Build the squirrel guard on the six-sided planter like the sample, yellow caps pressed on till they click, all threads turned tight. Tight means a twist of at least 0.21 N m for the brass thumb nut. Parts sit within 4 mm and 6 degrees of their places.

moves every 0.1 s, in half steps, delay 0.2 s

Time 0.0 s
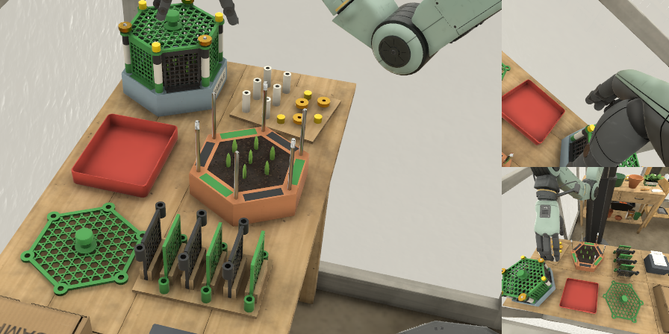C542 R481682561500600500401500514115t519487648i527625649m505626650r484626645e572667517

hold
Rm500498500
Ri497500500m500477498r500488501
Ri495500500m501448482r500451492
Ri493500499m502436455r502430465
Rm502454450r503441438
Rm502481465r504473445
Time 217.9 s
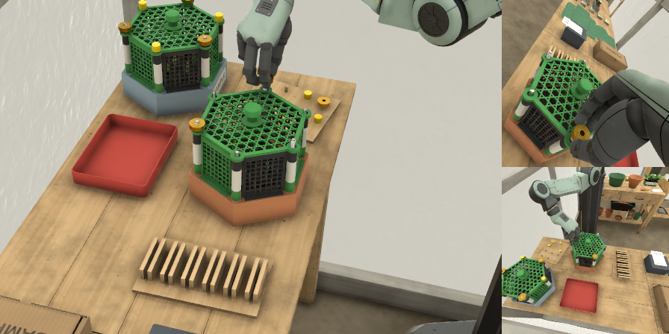C542 R515708549498600502449500414021t520534649i531574650m509575651r487552567e587651516

hold
hold
R500504498
R500510500
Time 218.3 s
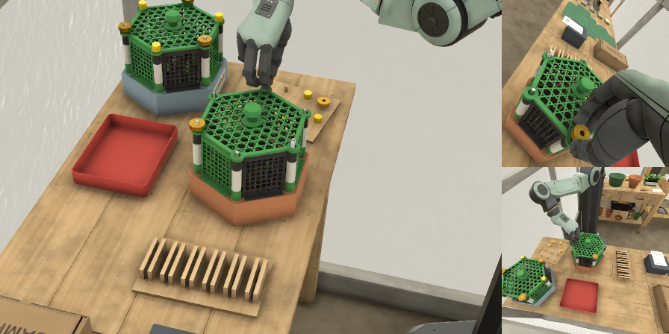C542 R515709549498600502449500414021t520534649i531574650m509575651r487552567e587651515

R500510500
R500506500500502500500
R500502500500516500500
R500500498500534500500t500511497
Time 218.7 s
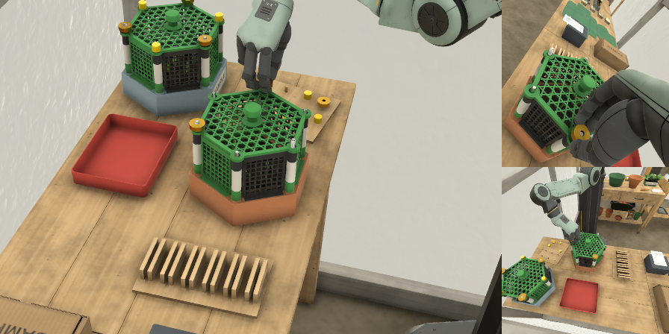C542 R514711549498600502449500414021t520534649i531574650m509574651r487552567e587651516

R500500498500556500500
R500500500500574502500
R500500500500580502500
R500500500500578500500t501512497m499493497
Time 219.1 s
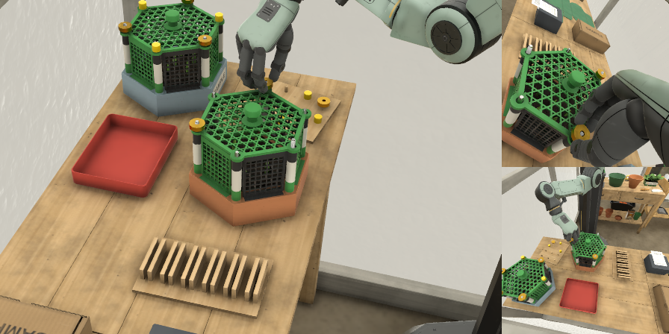C542 R514711549499600502423500436021t519534649i531574650m509574651r487552567e592656511

R500500500500574500500t502513497i499496499
R500500500500572502500t502514497m499492497
R500500500502570500500
R500500500502566500500i499495499
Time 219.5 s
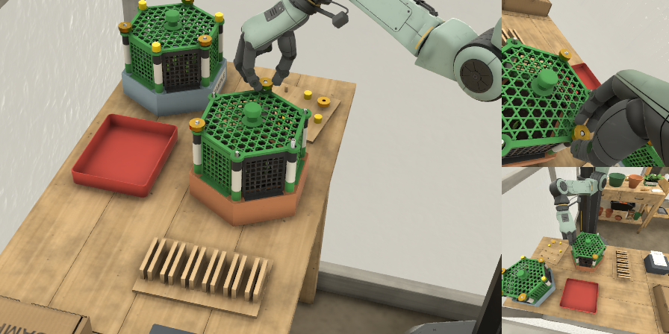C542 R514711549500600502401500489021t520534648i531574650m508575650r487552567e603665498

R500500500502562500500
R498500500500558500500
R498500500500556500500
R500500500500556500500
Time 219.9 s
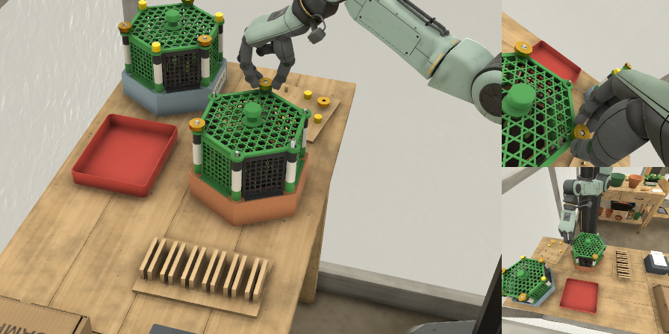C542 R514711550501600502408500539021t520534649i531574650m508575651r487552567e609669488

R500500500500556500500
R500500500502556500500
R500500500502558500500
R500500500500560500500
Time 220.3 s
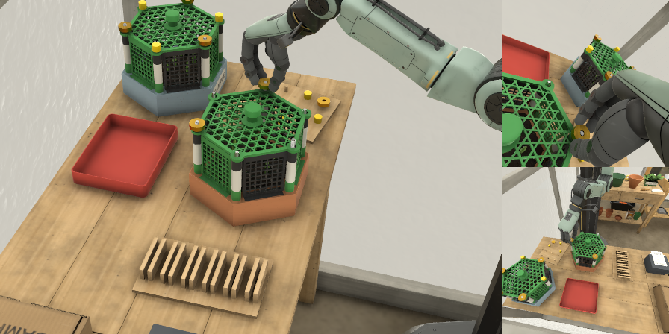C542 R514711550502600501433500574021t520534649i531574650m508575651r487552567e609670484

R500500502500564498500
R500500502500566498500
R500502500500570500500
R502500502500574500500
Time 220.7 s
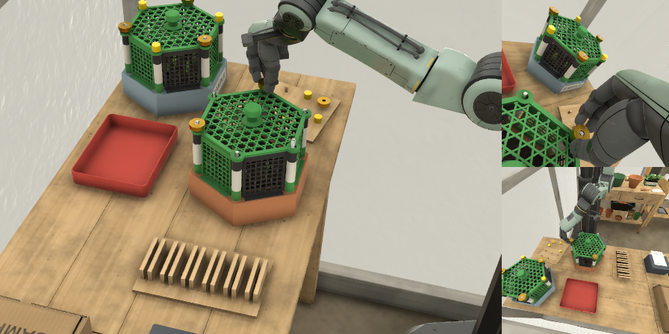C542 R514711550502600501474500597021t520534649i531574650m508574651r487552567e603668484

R502500502498576498500
R502502500498578498500
R502502500500578498500t500513496
R502500500500576498500
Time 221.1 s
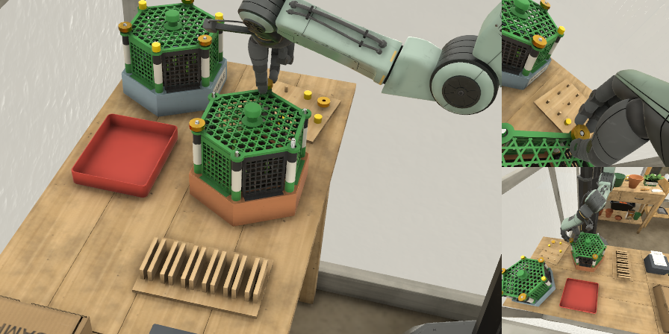C542 R515711550502600499531500595021t520534649i531574650m508574651r487552567e589663487

R502500500498566500500
R502500500498552500500
R502500500498528498500
hold
